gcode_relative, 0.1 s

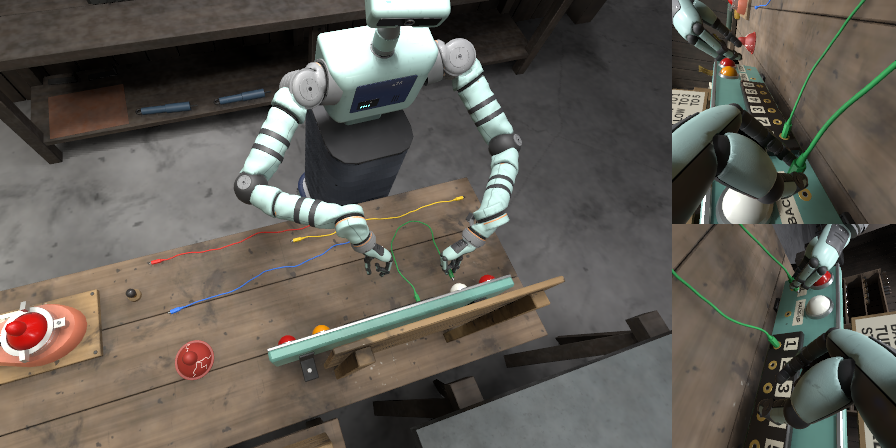R 578 -173 132, 39 -18 -90, 44 90 1, 12, tips 13 22 105, 13 56 105, 5 37 63. L 630 46 97, 50 -3 -86, 1 100 -3, 4, tips 12 -25 104, 14 -46 105, 6 -37 56. Base. Camera 817 -450 1128, -37 20 -91, 32 95 8

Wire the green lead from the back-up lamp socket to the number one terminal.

T1 G91 G1 X-12.1 Y-19.3 Z3.0 A-0.2 B-0.5 C-3.5 S11.4
T2 G91 G1 X1.2 Y-3.8 Z-1.6 A0.0 B0.0 C0.0 S0.0
